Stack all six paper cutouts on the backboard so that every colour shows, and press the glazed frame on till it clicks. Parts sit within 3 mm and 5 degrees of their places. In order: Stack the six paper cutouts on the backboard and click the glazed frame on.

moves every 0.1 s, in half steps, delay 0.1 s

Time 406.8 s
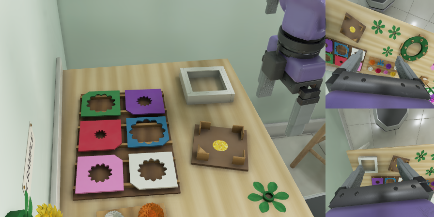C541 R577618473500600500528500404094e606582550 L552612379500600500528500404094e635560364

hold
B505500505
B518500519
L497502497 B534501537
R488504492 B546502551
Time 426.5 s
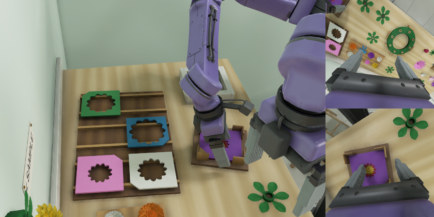C541 R544680420537593495487500401084e539602500 L543612340500600500549500413094e627560344

R500380497501500507500e519450513
R498372491504500517500e521442506
R494380484506500529500
R492416478507500543500
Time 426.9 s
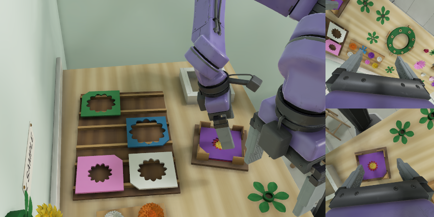C541 R544661419533594495487500401094e542594503 L543612340500600500549500413094e627560344

R490456475508500550500
R492486478507500543500
R493496485504500530500
R496500493501500517500
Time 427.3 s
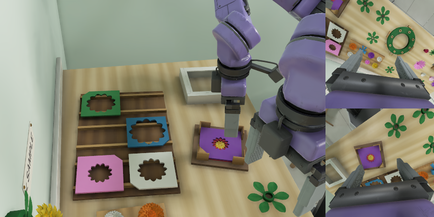C541 R543650415507600499487500401094e545583499 L543612340500600500549500413094e627560344

hold
hold
hold
hold
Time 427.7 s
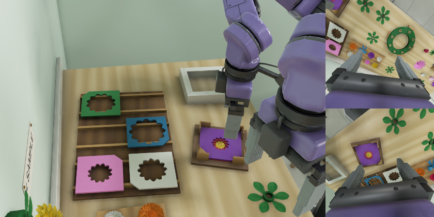C541 R542650414500600500487500401094e545581497 L543612340500600500549500413094e627560344

B503500504
B509500515
B515500523
B514500518
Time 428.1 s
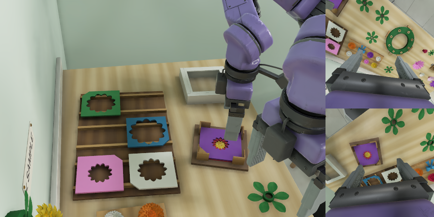C541 R542650411500600499489499401094e542581494 L544612337500600500551500414094e628560343

B507500505
hold
hold
hold
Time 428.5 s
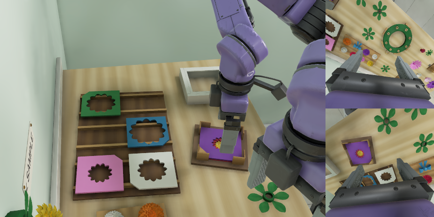C541 R538651405500600500492500400094e537581488 L543613331500600500554500416094e627560340

hold
hold
hold
hold
